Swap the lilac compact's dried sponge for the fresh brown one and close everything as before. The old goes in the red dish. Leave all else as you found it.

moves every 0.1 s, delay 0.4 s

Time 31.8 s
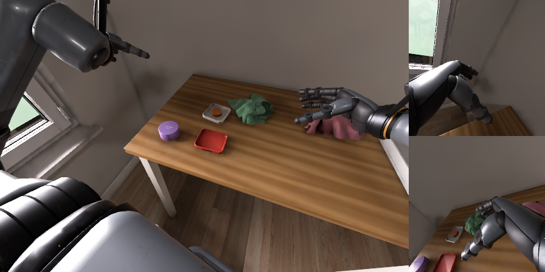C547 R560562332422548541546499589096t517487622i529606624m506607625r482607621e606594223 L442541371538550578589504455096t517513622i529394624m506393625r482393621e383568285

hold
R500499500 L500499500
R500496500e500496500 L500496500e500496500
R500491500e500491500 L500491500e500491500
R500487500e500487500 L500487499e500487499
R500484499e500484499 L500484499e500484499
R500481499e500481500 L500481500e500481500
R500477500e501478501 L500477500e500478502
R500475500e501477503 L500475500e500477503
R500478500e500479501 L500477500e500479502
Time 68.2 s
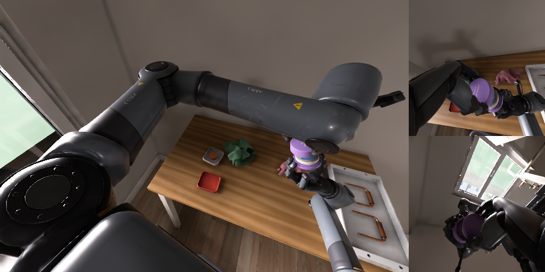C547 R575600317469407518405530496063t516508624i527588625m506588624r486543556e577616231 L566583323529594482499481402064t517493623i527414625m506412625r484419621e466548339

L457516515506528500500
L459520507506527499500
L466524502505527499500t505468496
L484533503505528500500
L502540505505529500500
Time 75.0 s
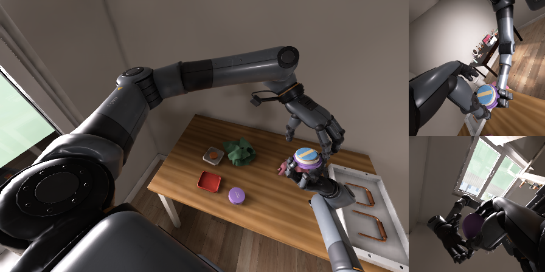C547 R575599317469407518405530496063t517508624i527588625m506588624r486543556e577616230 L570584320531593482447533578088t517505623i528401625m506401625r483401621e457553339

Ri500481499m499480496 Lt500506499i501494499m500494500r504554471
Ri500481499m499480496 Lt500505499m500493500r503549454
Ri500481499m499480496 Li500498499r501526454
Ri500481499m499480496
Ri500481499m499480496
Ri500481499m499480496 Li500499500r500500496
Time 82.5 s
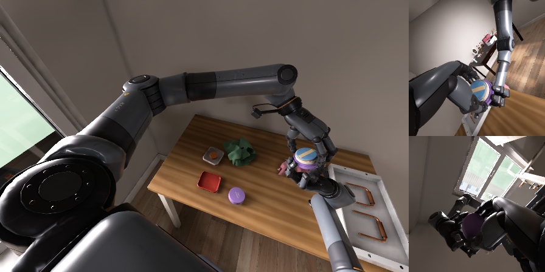C547 R575599317469407518405530496063t517508624i527588625m506588624r486543556e577616230 L572593318531593481447534578061t517490624i527412625m506412625r487459562e459558339

Ri500481499m499480496 L500501499
Ri500481499m499480496 L501502499r500500501
Ri500481499m499480496
Ri500481499m499480496 L500501500
Ri500481499m499480496
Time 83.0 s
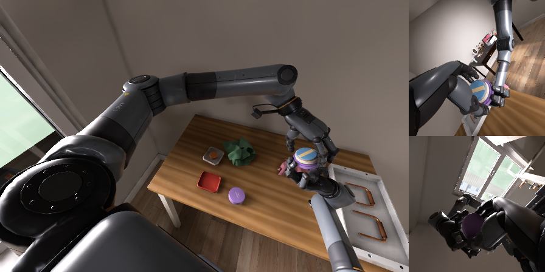C547 R575599317469407518405530496063t517508624i527588625m506588624r486543556e577616230 L572593318531593481447534578072t516497624i528409625m506409625r487460566e459558339

Rt502538492i500481499m499480496
Ri500481499m499480496
Ri500481499m499480496
Ri500481499m499480496 Lt500497500i500503500m500504500
Ri500481499m499479496 Lt500491500i499509500m500509500
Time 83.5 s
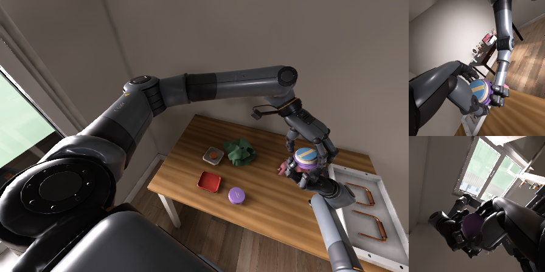C547 R575599317469407518405530496063t517508624i527588625m506588624r486543556e577616230 L572594318531593481447534578072t516497624i528409625m506409625r487460567e459558339

Rt504538492i500481499m499479496 Lt500498500i500501500m500501500
Ri500481499m499479496 Lt500496500i500501500m500501500r500500498
Ri500481499m499480496 Lt501498500r500500497
Ri500481499m499480496 Lt501494500i500503500m500504500
Ri500481499m499480496 Li500504500r500500497
Ri500481499m499480496 Lt500495500i500505500m500505500r500500497
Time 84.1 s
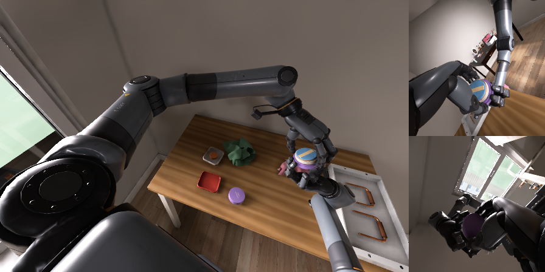C547 R575599317469407518405530496063t516508624i527588625m506588624r486543556e577616230 L572594318531593481447534578063t516492624i527412625m506413625r487460567e459558339

Ri500481499m499480496 Lt500494500i500505500m500505499
Ri500481499m499480496 Lt500493500i500505500m500506499r500500497
Ri500481499m499480496 Lt500492499i500506500m500506499
Ri500481499m499480496 Lt501491499r500499497
Ri500481499m499480496
Ri500481499m499480496 Lt501494500
Ri500481499m499479496 L500500500t500496500i500504500m500504500r500499500
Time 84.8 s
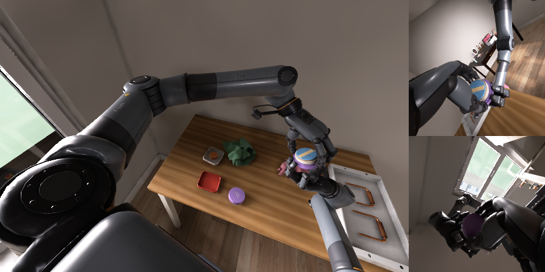C547 R575599317469407518405530496063t517508624i527588625m506588624r486543556e577616230 L572594318531593481447534578059t517489624i527414625m506414624r487459560e459558339

Ri500481499m499480496
Ri500481499m499480496 L499499500
Ri500481499m499480496 Lr500500501
Ri500481499m499479496
Ri500481499m499479496
Ri500481499m499479496
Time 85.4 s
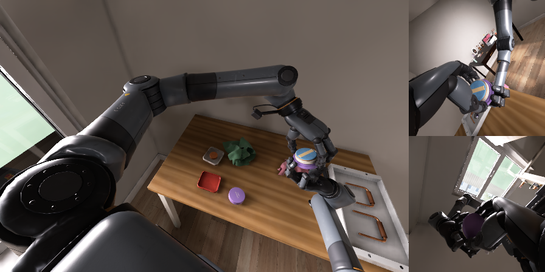C547 R575599317469407518405530496063t517508624i527588625m506588624r486543556e577616230 L572593318531593481447534578058t517488624i527414625m506415625r487458559e459558339

Ri500481499m499480496
Ri500481499m499480496
Ri500481499m499480496 L499499500
Ri500481499m499479496 L499498500
Ri500481499m499479496 Lt501495500i500504500r500501501
Ri500481499m499480496 L500498501i500505500m500505499
Ri500481499m499480496 L500499500t501495500m500505500
Ri500481499m499480496 Lt501495500i500505500
Ri500481499m499480496 Lt501493500m500505500r500499499
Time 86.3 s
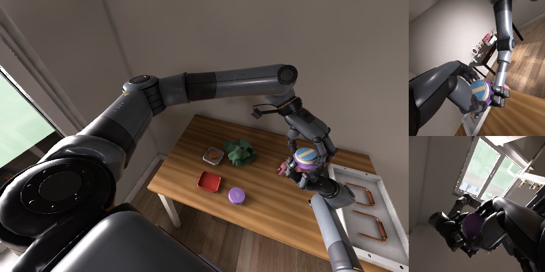C547 R575599317469407518405530496063t517508624i527588625m506588624r486543556e577616230 L572593318531593481447534578055t517487624i527415625m506416625r487458560e459558339

Ri500481499m499480496 Lt501491499i500505500m500506499
Ri500481499m499480496 Lt500494500i500503500m500504500
Ri500481499m499480496 Lt500499500i500501500m500501500r500501500
Ri500481499m499480496 Lt500501500i500499500m500499500r500501501
Ri500481499m499480496 Lt500502500i500498500m500498500
Ri500481499m499480496 Lt500502500i500497500m500497500
Ri500481499m499480496 Lt500503500i500497500m500497500
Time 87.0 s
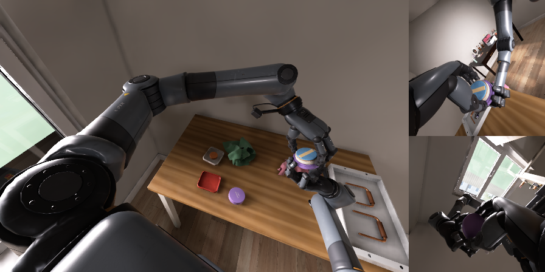C547 R575599317469407518405530496063t517508624i527588625m506588624r486543556e577616230 L572593318531593481447534578054t517487624i527416625m506417625r487458559e459558339

Ri500481499m499480496 Lt500504500i500496500m500496500
Ri500481499m499480496 Lt500505500i500498500m500498500r500500502
Ri500481499m499480496 Lr500501504
Ri500481499m499480496 Lr500501505
Ri500481499m499480496
Ri500481499m499480496 L499499500r500500503
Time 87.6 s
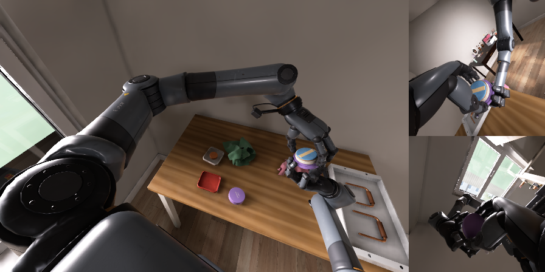C547 R575599317469407518405530496063t517508624i527588625m506588624r486543556e577616230 L572593318531593481447534578064t517492624i527412625m506412625r487459561e459558339

Ri500481499m499480496
Ri500481499m499480496
Ri500481499m499480496
Ri500481499m499480496
Ri500481499m499480496
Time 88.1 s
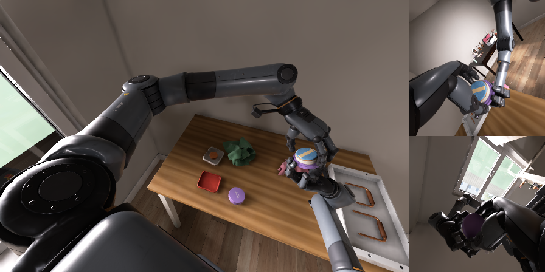C547 R575599317469407518405530496063t517508624i527588625m506588624r486543556e577616230 L572593318531593481447534578066t517494624i527412625m506412625r487460567e458558339

Rt505547487i499476498m499475495 L500499500t500498500i500503500m500504500
Rt506554482i499471497m499471493 Lt500492500i499509500m500510500e501496500
Rt506554481i499471496m499471492 Lt500490500i499511500m500512500
Rt506554481i499471496m499470492 Lt500490500i499511500
Ri499470496m499470492 Lt500499500i500501500m500502499
Ri499470496m499470492 Lt502476496i499511498m500513496r500500498
Ri499470496m499470492 Lt504456487i498522495m500522492r500500497
Ri499470496m499470493 Lt506446479i498529493m500529490
Ri499470496m499470493 Lt506446478i498529493m500530489r500500497
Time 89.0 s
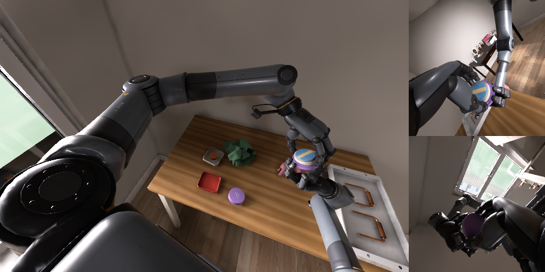C547 R575600317469407518405530496063t518509624i527588625m506588624r486543556e577616231 L572593318531593481447534578054t517489624i527419625m506419626r487460567e459558339

Ri499470496m499470492 Li498530493m500531489r500500497
Ri499470496m499470492 Lt508446477i497532492m500533488
Ri499470496m499470492 Lt508445476i497533492m500534488r500500497
Rt505554481i499470496m499470492
Ri499470496m499470492 Lt509444475i497534491m500535487r500500497
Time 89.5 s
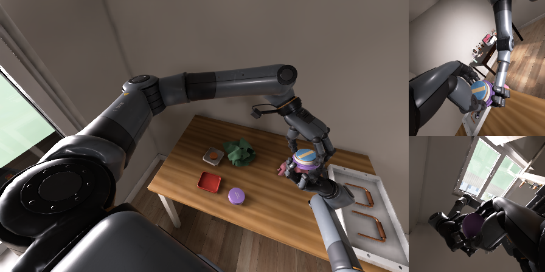C547 R575600317469407518405530496063t518509624i527588625m506588625r486543556e577616231 L572593318531593481447534578050t514486624i527419624m506418625r487460562e458558339

Ri499470496m499470492
Ri499470496m499470492 Li497535491m500536487r500499498
Ri499470496m499470492
Ri499470496m499470492
Ri499470496m499470492 Lt510443474i497535490m500537486r500499499
Ri499470496m499470492 L499498501
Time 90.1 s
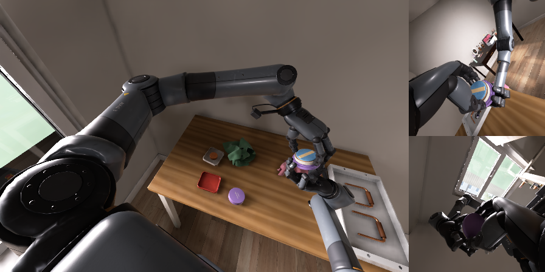C547 R575600317470407518405530496063t517509624i527588625m506588625r486543556e577616230 L572593318531593481447534578050t514486624i527419625m506418626r487459558e458558339

Ri499470496m499470492 L499497501
Ri499470496m499470492 L499496501t509444475m500536486r500499499
Ri499471496m499469492 L498497502t509448476i497532491m500534486
Ri499471496m499469492 L498496502t508453480i498528492m500531488
Ri499471496m499469492 L497495503t507459485i498524494m500528490
Ri499471496m499469492 L497494503t507465489i498521495m500525492
Ri499472496m499469492 L497494502t507472493i499517497m500520494
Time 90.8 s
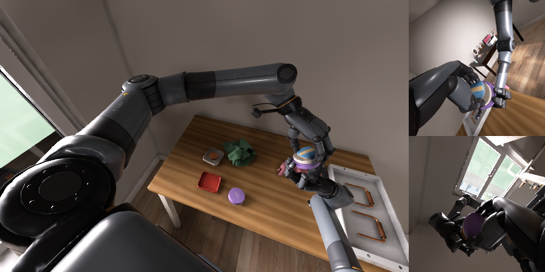C547 R575600317469407518405530496062t517509623i527588625m506589624r486543556e577616231 L572592318531593480447534577041t513481624i526425625m506423626r486458556e458557339

Rt506558476i498471493m500462490 L497497501t503496500i499507499m500504500
Rt503537480i498480493m500476493 L498495501t500509505i500498502m500497503
Rt501529486i499488497m500480497r500501501 L498494501t499521507i501489503m500487504r500502508
Rt499524490i500494499m500484498 L499494501m500488503r500502507
Rt499526488i500495499m500484497 L499496500
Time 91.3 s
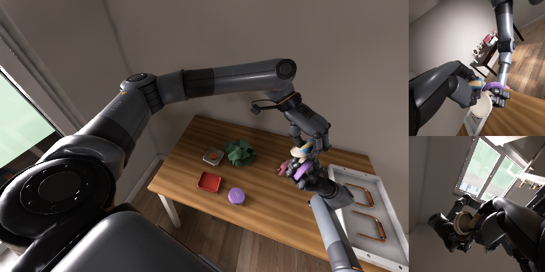C547 R575600317469407518405530496014t521537619i525564622m506570620r486542555e577616230 L571590319531593481447534577000t518453616i525443621m506445620r486457556e457556339

Rt500528487i500494498m500483496 Lr500501505
hold
hold
Rt500529487i499493498m500483496
hold
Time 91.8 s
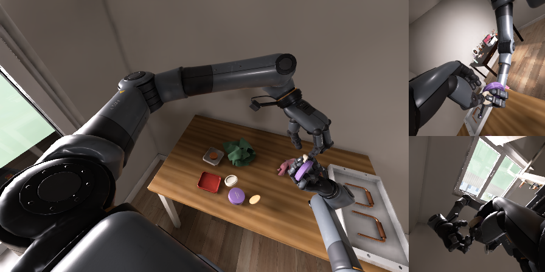C547 R575600317469407518405530496010t522535621i525557621m506566621r486542553e577616230 L570587320531593481447534578026t517474624i525432625m506432624r487459563e457556339

hold
Rt500530486i499492497m500482495r500501503
hold
L499498500t500502500i500498500m500498500
L497492501501500500500
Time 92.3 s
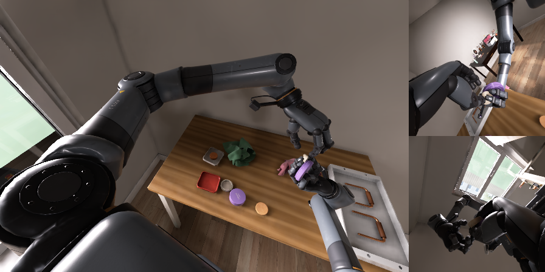C547 R575600317469407518405530496009t522536622i524556622m506566622r486542553e577616230 L570587320531593481447534578028t517475624i525431625m506431625r487460566e457556339

L495488501502499499500
R500501500498500502500 L493491498506498498500i500499500
R499502502496501504500 L493497495509497498500
R499503503495501507500 L494501494509497498500
R500503503494501509500e494504494 L495503494508497498500
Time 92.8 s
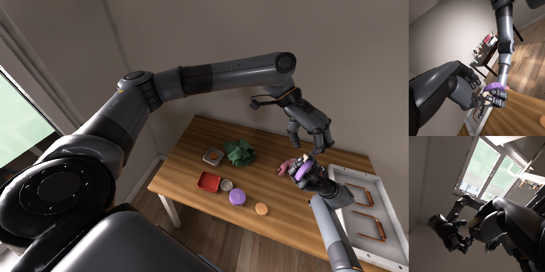C547 R575600317469407518405530496009t522536622i524556622m506565622r486542553e577616230 L569585320531593482447533578030t517477624i526430625m506429625r487460566e455554339

R500505503493501509500 L496505494508497498500
R500505503493501509500e495505491 L497506494508497498500
R499504504493501509500 L496508493509496498500
R499504504492502509500e494505490 L496510494510496498500
R499503504493502509500e496504489 L497510496508497498500
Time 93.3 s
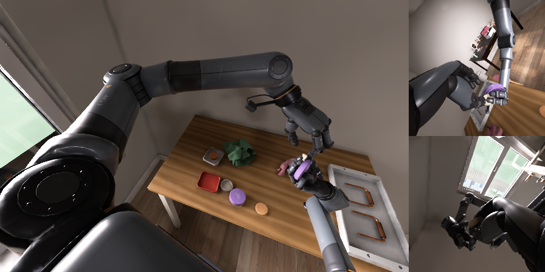C547 R576602318480406527402519495009t522536622i524556622m506565622r486542553e574619228 L566585318535593498443523579031t517477624i526429625m506429625r487460566e449550339

R499504503493501509500 L499510497506498498500
R500504504493501509500 L500509499504499499500e498496499
R500505504492502509500e494504489 L500508500503499499500
R500504504492502509500e497499489 Le499500500
R499503503493501509500e495499491 L500501499
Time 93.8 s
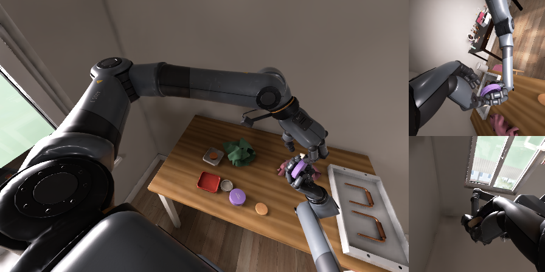C547 R576604321497408539400502496009t522536622i524556622m506565622r486542553e571621223 L565590316539591514439514578031t517477624i526429625m506429625r487460566e445547339

R499505503493501509500
R500503504493501509500e495504490
R500503504493501509500e498502489 L500500500
R500503503493501508500e496502490
R500503502495501506500
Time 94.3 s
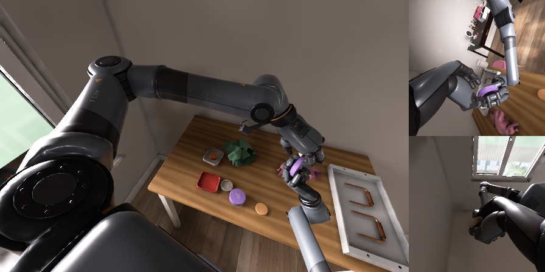C547 R576607323513415552401484499009t522536622i524556622m506565622r486542553e567623218 L565592316540590518438512578031t517477624i526429625m506429625r487460566e444547338

R499502502497501505500
hold
R500500501499500501500
hold
hold
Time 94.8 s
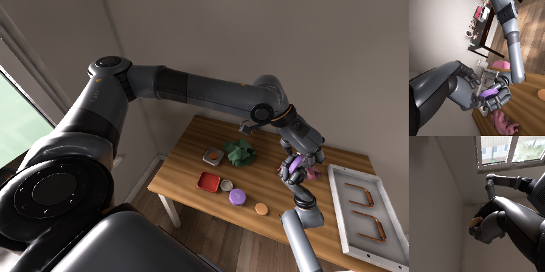C547 R577609326526424560405470504009t522536622i524556622m506565622r486542553e565624214 L565593316540590518439512578031t517477624i526429625m506429625r487460566e444547338

R500500499
hold
hold
hold
L501505502502500499500
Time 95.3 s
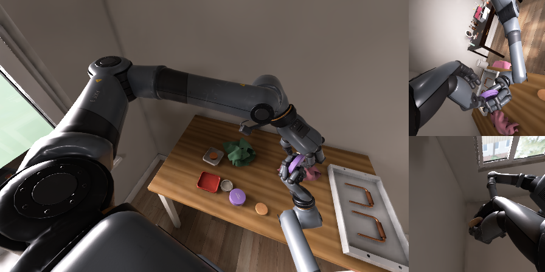C547 R577609326527426561405469504009t522536622i524556622m506565622r486542553e565625214 L565593316540590518439512578031t517477624i526429625m506429625r487460566e444547338

L502509503503499499500
L503510503502499499500
L503509502
L503508502
L503507502
L503507502
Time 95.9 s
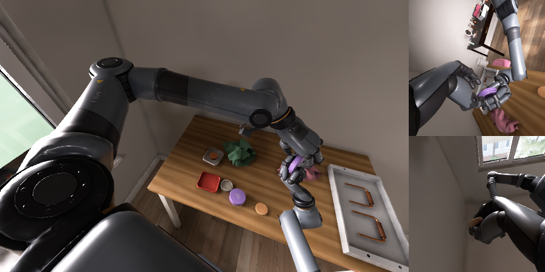C547 R577609326527426561405469504009t522536622i524556622m506565622r486542553e565625214 L566595317541589521438510578031t517477624i526429625m506429625r487460566e445548338

L502506501501500500500
L501503501
L500501500
hold
hold
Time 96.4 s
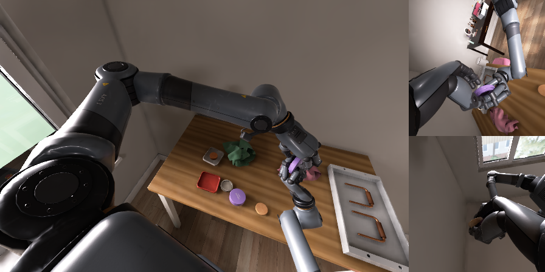C547 R577609326527426561405469504009t522536622i524556622m506565622r486542553e565625214 L567599318541589521438510578031t517477624i526429625m506429625r487460566e446550339

L500500500
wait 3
Lt500497500i500502500m500502500
Lt500494500i499506500m500505500
hold
Lt500495500i499506500m500505500
Lt500495500i499506500m500505500
Lt500496500i499506500m500505500
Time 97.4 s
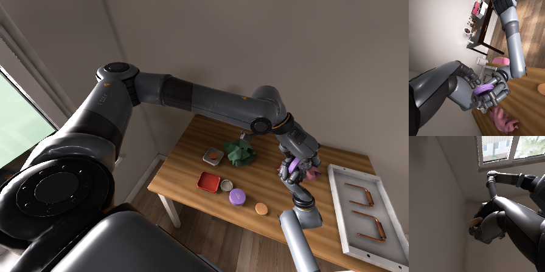C547 R577609326527426561405469504009t522536622i524556622m506565622r486542553e565625214 L567600318541589521438510578027t517475624i526431625m506431625r487460566e446550339

Rt501535481i499489495m500479493 L500500500t500495500i500501500m500500499
Rt502539477i499487494m500477491 Lt500495500m500499500
R500499499500500500500t503543473i499485493m500475490 Lt500495500i500499499
Lt500495500
Lt500497499i500505499m500502499
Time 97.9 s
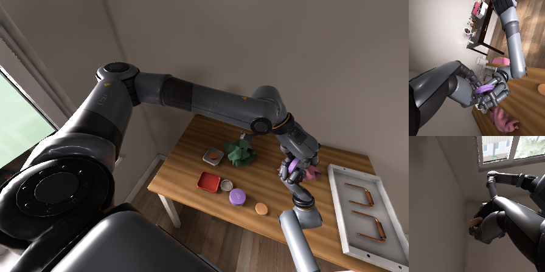C547 R577609326527426561405469504008t522536622i524556621m506565622r486542553e565625214 L567600318541589521438510578014t517468624i525437626m506437625r487460566e446550339

R500500500t502542474 Lt501492497i499509498m500506498r500499498
Rt501537479i499489495m500479492 Lt501485494i499512497m500509496r500500497
Rt501538479m500478492 Lt502483493i499512496m500509496
Rt502542475i499487494m500476491 Lr500500497
Rt503544472i499485493m500475489 Lr500500497
Lm500508497
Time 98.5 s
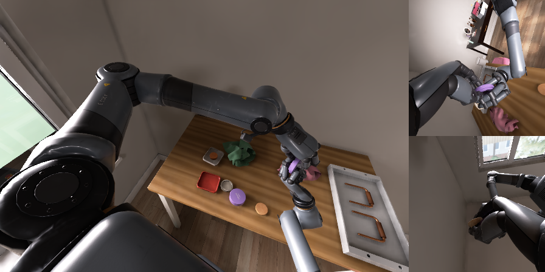C547 R577609326527426561405469505007t523536622i524554621m506565622r486542553e565625214 L567600318541589521438510578011t517464624i525437625m506436625r487460565e446550339

Li499512497r500500497
hold
hold
Lt501490497i499507498m500505498
Lt500498500i500501500m500501500r500500501
